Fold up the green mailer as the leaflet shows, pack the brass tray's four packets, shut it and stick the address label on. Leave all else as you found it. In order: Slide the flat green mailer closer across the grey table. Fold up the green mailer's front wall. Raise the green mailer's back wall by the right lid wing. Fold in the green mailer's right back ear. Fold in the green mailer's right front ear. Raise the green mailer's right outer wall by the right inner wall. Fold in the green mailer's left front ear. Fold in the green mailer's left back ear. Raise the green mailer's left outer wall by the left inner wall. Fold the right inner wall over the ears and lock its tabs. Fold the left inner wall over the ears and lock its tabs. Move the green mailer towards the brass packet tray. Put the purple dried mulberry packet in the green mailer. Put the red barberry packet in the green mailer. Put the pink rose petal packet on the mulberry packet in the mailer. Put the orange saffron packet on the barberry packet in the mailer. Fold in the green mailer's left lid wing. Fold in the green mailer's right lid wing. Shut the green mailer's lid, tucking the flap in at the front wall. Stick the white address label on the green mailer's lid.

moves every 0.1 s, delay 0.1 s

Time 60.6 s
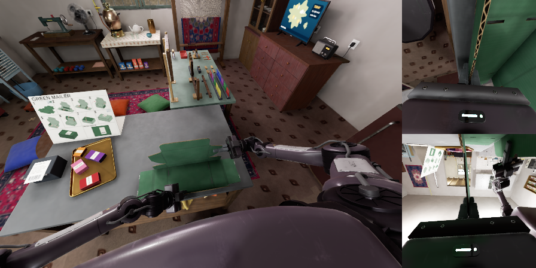C552 R516643341402493482517506402002e606588295 L482679296543581540483464592003e391600231 E485552

R497502526483506497500
R497504525483507497500
R496506525483507496500
R496507525484506496500e496498506
R496508524484506495500
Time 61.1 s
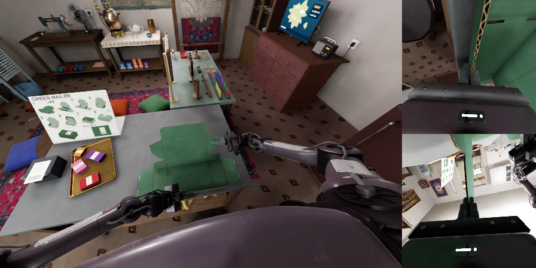C552 R514644354400497495505475403002e603590296 L482679296543581540483464592003e391600231 E485552

R496510524484506495500
R496511524484506494500
R497512522485506494500
R498509514491504496500
hold
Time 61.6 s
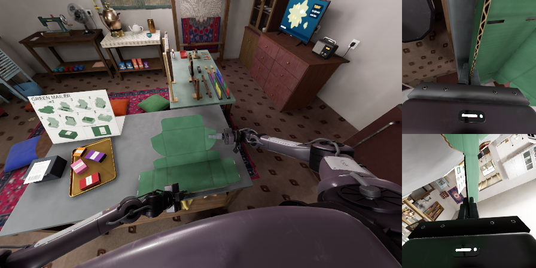C552 R512647364400505505493452413002e600591299 L482679296543581540483464592003e391600231 E485552

hold
hold
R501503502499500500512
hold
hold
hold
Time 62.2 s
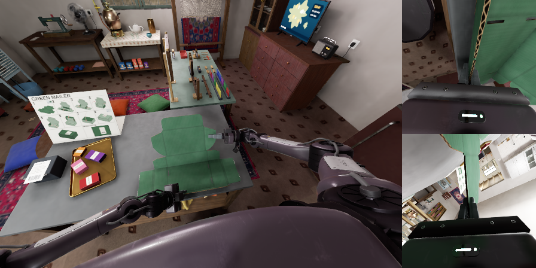C552 R512648364400506505493451413002e600591299 L482679296543581540483464592003e391600231 E485552

hold
hold
R510501501501500497500
R526500500502500491500
R537501500503500487500
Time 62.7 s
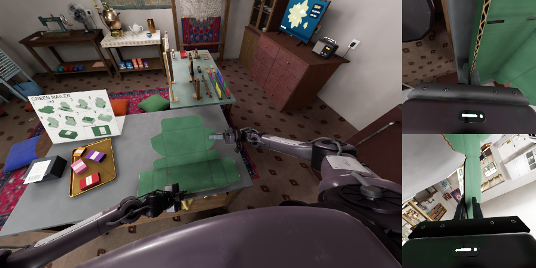C552 R517647364401512505490453412014e604587298 L483679296543581540482464591003e392600231 E485552

R539503500504499486500
R531510501505498487500
R520519504508496488500
R512526506511495488500
R509529507512494487500
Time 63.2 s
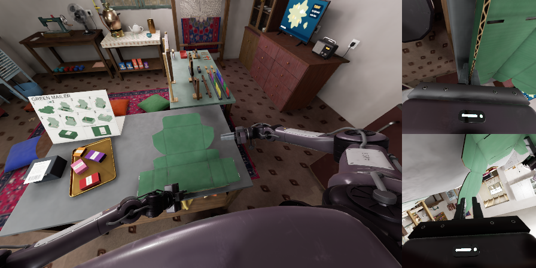C552 R531654364406535504484469406014e608577300 L482679296543581541482464591003e391600231 E485552

R509530507512494487500
R509530507512494487500
R509531507512494487500
R509531508513494488500
R507524507510495490500
